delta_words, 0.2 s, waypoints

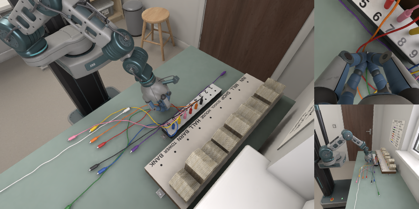R 0 637 468, 34 94 -2, -70 24 -67, 6, tips 0 -11 159, 11 0 159, 0 14 160, -12 0 160. Camera 1404, -4 80 60, 100 5 0

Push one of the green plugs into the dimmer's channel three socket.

R right 1 down 2 tipaway 0 close 6t500507496i490500495m500490495r511500495
